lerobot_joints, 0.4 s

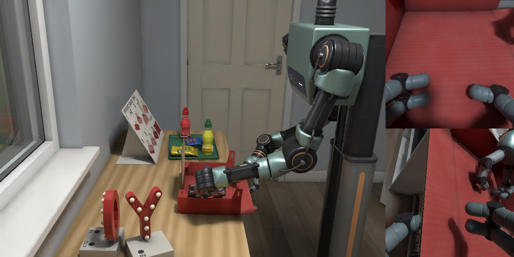R joints -38 -2 101 68 -45 -62, 286 -70 766, 52 67 -53, 72 -2 69, 36, tips 0 -28 130, 12 25 131, -12 25 131. L joints 8 -8 67 42 -81 -14, 424 -8 763, -6 -76 -64, -99 10 -3, 44, tips 0 32 129, 12 -30 130, -12 -29 129. Torso joints 782. Base. Camera 478 1304 1485, 0 -95 -32, -100 -1 1
{"right_j1.pos": -37.6, "right_j2.pos": -2.2, "right_j3.pos": 100.7, "right_j4.pos": 68.3, "right_j5.pos": -45.5, "right_j6.pos": -62.2, "right_grip.pos": 29, "right_thumb_x.pos": 0.0, "right_thumb_y.pos": -28.0, "right_thumb_z.pos": 130.3, "right_index_x.pos": 11.5, "right_index_y.pos": 25.1, "right_index_z.pos": 130.7, "right_middle_x.pos": -11.5, "right_middle_y.pos": 25.1, "right_middle_z.pos": 130.7, "left_j1.pos": 8.1, "left_j2.pos": -8.1, "left_j3.pos": 66.8, "left_j4.pos": 42.5, "left_j5.pos": -81.5, "left_j6.pos": -14.0, "left_grip.pos": 35, "left_thumb_x.pos": 0.0, "left_thumb_y.pos": 31.6, "left_thumb_z.pos": 129.5, "left_index_x.pos": 11.5, "left_index_y.pos": -29.9, "left_index_z.pos": 130.4, "left_middle_x.pos": -11.5, "left_middle_y.pos": -29.1, "left_middle_z.pos": 128.9, "t1.pos": 782.5, "forward.pos": 0.0, "left.pos": 0.0, "turn_left.pos": 0.0}

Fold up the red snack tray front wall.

{"right_j1.pos": -35.8, "right_j2.pos": -3.2, "right_j3.pos": 110.0, "right_j4.pos": 53.7, "right_j5.pos": -54.7, "right_j6.pos": -40.9, "right_grip.pos": 19, "right_thumb_x.pos": 0.0, "right_thumb_y.pos": -24.5, "right_thumb_z.pos": 128.4, "right_index_x.pos": 11.5, "right_index_y.pos": 25.3, "right_index_z.pos": 130.8, "right_middle_x.pos": -11.5, "right_middle_y.pos": 25.4, "right_middle_z.pos": 130.8, "left_j1.pos": 9.7, "left_j2.pos": -7.7, "left_j3.pos": 62.7, "left_j4.pos": 42.9, "left_j5.pos": -80.8, "left_j6.pos": -14.4, "left_grip.pos": 44, "left_thumb_x.pos": 0.0, "left_thumb_y.pos": 31.6, "left_thumb_z.pos": 129.5, "left_index_x.pos": 11.5, "left_index_y.pos": -29.3, "left_index_z.pos": 131.1, "left_middle_x.pos": -11.5, "left_middle_y.pos": -50.6, "left_middle_z.pos": 136.9, "t1.pos": 781.7, "forward.pos": 0.0, "left.pos": 0.0, "turn_left.pos": 0.0}
